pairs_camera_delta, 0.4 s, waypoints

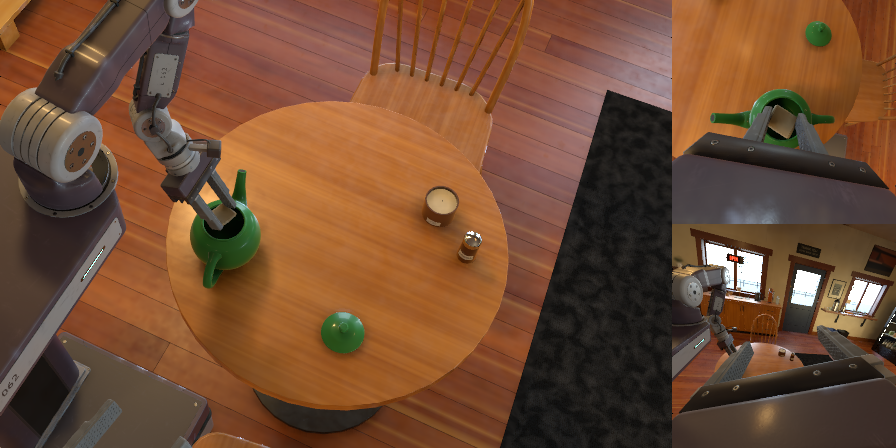R -224 242 950, 53 -69 50, 81 24 -54, 110. L -219 -21 1557, 36 61 70, -42 78 -46, 42. Camera 1508, 6 -49 -87

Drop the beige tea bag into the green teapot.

L: position x=+5 y=+9 z=+7 rotation rx=-0.1 ry=-0.2 rz=-0.2 grip=+22
